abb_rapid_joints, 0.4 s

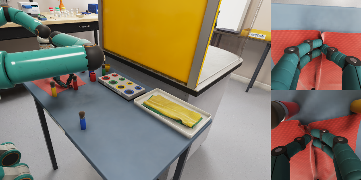R joints 115 51 -75 117 93 -88 -86, 418 -49 16, -2 -1 -100, -100 4 2, 0, tips 0 -17 144, 12 -2 146, -12 0 145. L joints 121 67 -87 123 -82 78 79, 425 129 16, -2 -1 -100, 100 -3 -2, 0, tips 0 17 144, 12 4 144, -12 3 145. Torso joints 343. Base. Camera 82 -841 470, 65 57 -50, 69 -72 7
T_ROB_R: MoveAbsJ [114.9,50.9,-74.8,116.7,93.5,-88.5,-86.3], vmax, fine, tool0;
T_ROB_R: g_MoveTo 0.0;
T_ROB_R: Set_thumb [0.0,-17.3,144.3];
T_ROB_R: Set_index [11.5,-2.1,145.6];
T_ROB_R: Set_middle [-11.5,-0.1,144.6];
T_ROB_L: MoveAbsJ [121.3,67.2,-86.6,122.8,-82.2,78.4,79.4], vmax, fine, tool0;
T_ROB_L: g_MoveTo 0.0;
T_ROB_L: Set_thumb [0.0,17.1,143.9];
T_ROB_L: Set_index [11.5,4.0,144.2];
T_ROB_L: Set_middle [-11.5,3.3,144.9];
Set_torso [342.9];
Set_base [0.0,0.0,0.0];

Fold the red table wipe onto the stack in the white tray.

T_ROB_R: MoveAbsJ [114.7,50.8,-75.0,116.7,93.5,-88.3,-86.4], vmax, fine, tool0;
T_ROB_R: Set_thumb [0.0,-12.5,143.0];
T_ROB_R: Set_index [11.5,-5.7,144.2];
T_ROB_R: Set_middle [-11.5,-1.8,143.6];
T_ROB_L: MoveAbsJ [122.0,67.5,-85.9,122.6,-80.9,79.2,79.0], vmax, fine, tool0;
T_ROB_L: g_MoveTo 4.8;
T_ROB_L: Set_thumb [0.0,12.6,144.4];
T_ROB_L: Set_index [11.5,-10.5,146.5];
T_ROB_L: Set_middle [-11.5,-10.3,146.4];
Set_base [0.0,-0.1,0.0];
